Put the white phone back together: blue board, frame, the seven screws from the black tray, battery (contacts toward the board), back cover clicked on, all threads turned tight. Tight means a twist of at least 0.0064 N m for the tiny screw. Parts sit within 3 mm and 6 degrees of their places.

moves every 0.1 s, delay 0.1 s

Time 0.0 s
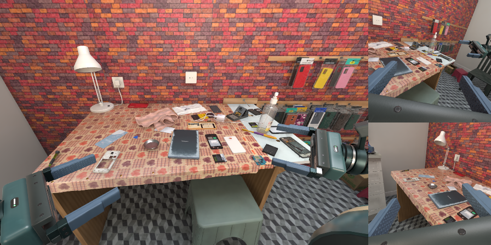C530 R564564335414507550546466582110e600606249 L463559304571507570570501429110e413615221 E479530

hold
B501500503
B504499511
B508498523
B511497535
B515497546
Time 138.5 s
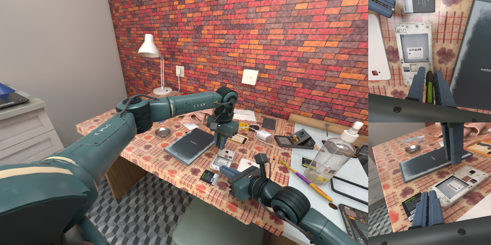C530 R535603347452534581586500551002e600590238 L537602373500600500425500566017e469549343 E535530

L500503500499445500500
L500502500499445501500
L499503499499445500500
L500503499500445500500
L500503500500444500500
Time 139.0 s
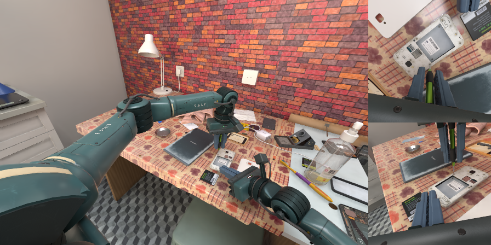C530 R535603347452534581586500551002e600590238 L537603373500600500406500466017e468548343 E535530

L500503500499445500500
L500503500499445500500
L499503500499445500500
L500503500499445501500
L500503500499445501500
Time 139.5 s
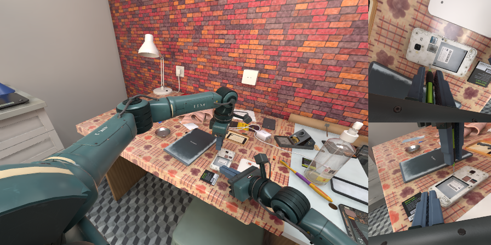C530 R535603347452534581586500551002e600590238 L537603373501600500466500406017e469549343 E535530

L500503499500445500500
L499503500500444500500
L499503500499445500500
L500503500499445500500
L500503499499445501500
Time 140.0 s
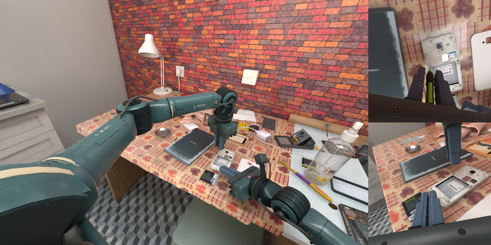C530 R535603347452534581586500551002e600590238 L537603373501600500559500419017e468550343 E535530

L500503499499445501500
L500503500500445500500
L500503500500445500500
L500504500499445500500
L500504500499445500500
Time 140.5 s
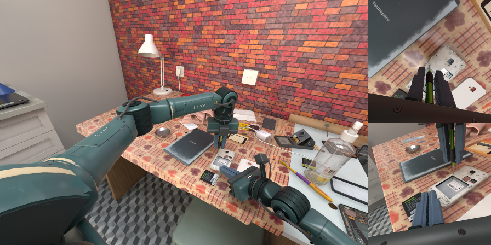C530 R535603347452534581586500551002e600590238 L537603373501600500599499514017e469551343 E535530

L500504500499445501500
L500504499499445501500
L500504499499445500500
L499504500499445500500
L499504500499444501500
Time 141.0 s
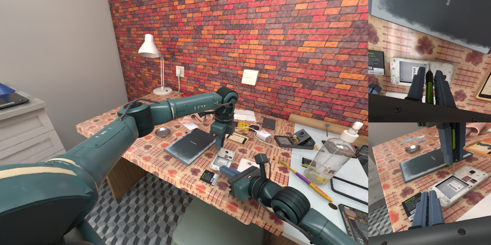C530 R535603347452534581586500551002e600590238 L538603373500600500553500585017e469552343 E535530

L500504500499452501482
L500504500500490500500
L499504500500531500500
L499504500500553500500
L499504500500558500500
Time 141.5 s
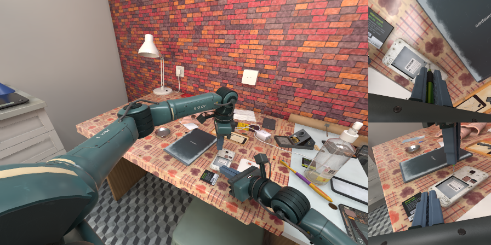C530 R535603347452534581586500551002e600590238 L537603373500600500528500596010e469552343 E535530

L499504500501559500500
L499504500501559501500
L500504500501559501500
L500504501500559500500
L500504501500559500500
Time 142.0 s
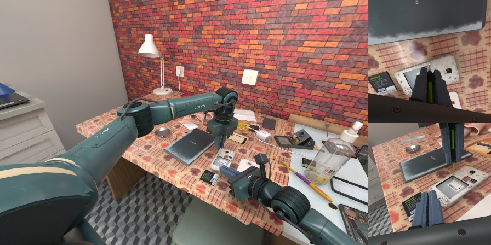C530 R535603347452534581586500551002e600590238 L537603373500600500594500535010e469551343 E535530

L500504501501559500500
L500504500501559500500
L500504500500559500500
L500504501500559500500
L500504501500559500500
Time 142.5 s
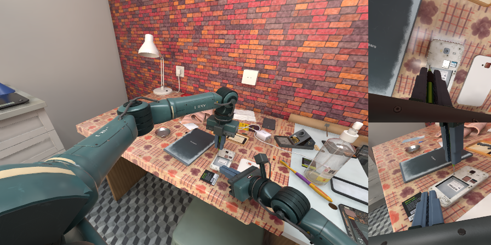C530 R535603347452534581586500551002e600590238 L537603373500600500570500428010e469550343 E535530

L500503500501559499500
L500503500501559499500
L500504500500559500500
L501504500500559500500
L501503500500559500500
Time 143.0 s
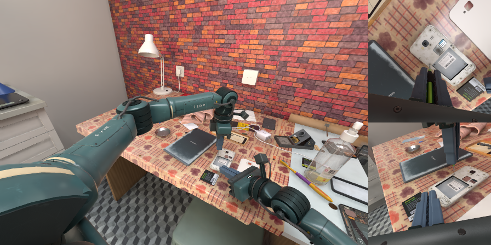C530 R535603347452534581586500551002e600590238 L537603373500600500473500404010e469550343 E535530

L500503500500559500500
L500503500500559500500
L500503499500559500500
L500503499500559500500
L500503499500560500500
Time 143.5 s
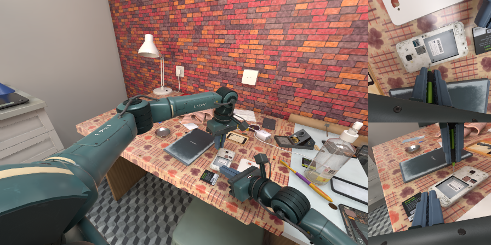C530 R535603347452534581586500551002e600590238 L537603373500600500403500475010e469549343 E535530

L500503500500560500500
L500503500500559500500
L500503499500559500500
L500503499500555501500
L500503500500535501500
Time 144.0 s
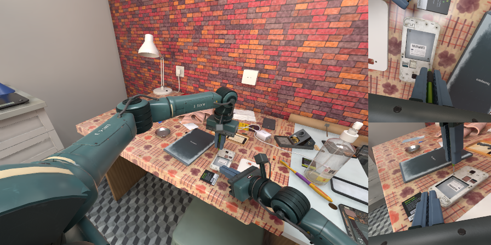C530 R535603347452534581586500551002e600590238 L537603373501600500430501572010e469549343 E535530

L500503500500515500500
L499503500500503500500
hold
hold
L500503500500478501510
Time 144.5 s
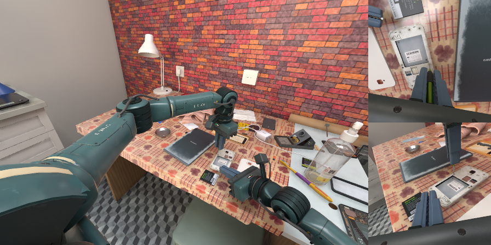C530 R535603347452534581586500551002e600590238 L537603373501600500447500585010e469549343 E535530

L500503500499457500507
L500503499499446500500
L499503500499445500500
L500503500500445501500
L500503500500445501500e501498500
